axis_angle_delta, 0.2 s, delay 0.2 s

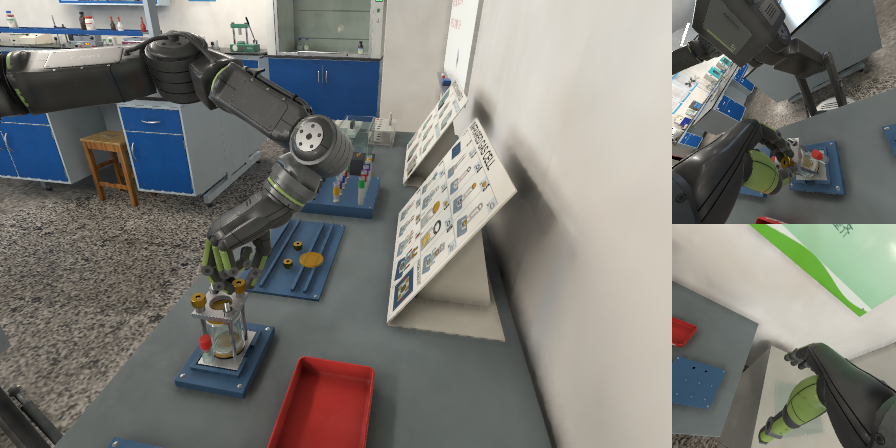R 502 -148 423, 0 0 -100, 100 0 0, 96, tips 15 -12 123, 21 106 124, 4 106 125, -13 107 122, -28 104 102. L 474 285 132, 0 -14 -99, 75 65 -9, 10, tips 14 -34 124, 24 -59 125, 7 -61 125, -9 -40 61, -21 -39 55. Base. Camera 787 -55 467, -38 79 -48, 90 44 1

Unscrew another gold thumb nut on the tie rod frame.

right position: 0.0 0.0 0.0; rotation: 1.00 -0.02 0.00 0.1
left position: -0.1 0.1 0.1; rotation: 0.00 0.00 1.00 52.8; gripper: 0.0; thumb: 0.3 -1.6 -0.5; index: -0.2 0.8 -0.3; middle: -0.1 1.0 -0.4; ring: 0.0 -0.1 -0.3; little: 0.0 -0.1 -0.2
base: 0.0 0.0 0.0
